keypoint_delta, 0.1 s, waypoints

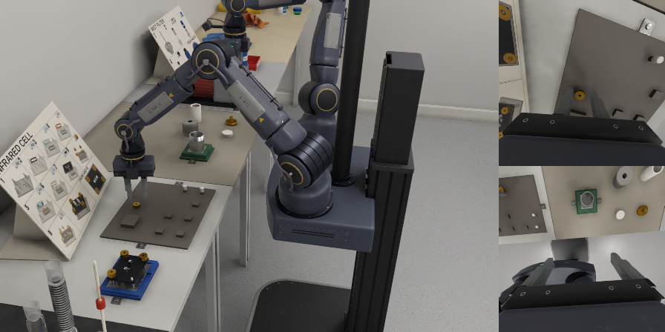R -39 587 1603, 0 100 0, 20 0 98, 110. L -318 861 1330, 0 100 0, 100 0 2, 33. Base. Camera 900, 1 50 87, 100 -1 0

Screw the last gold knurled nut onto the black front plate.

R500500499500500501500500501 L496500484500500500500500500 B500500500
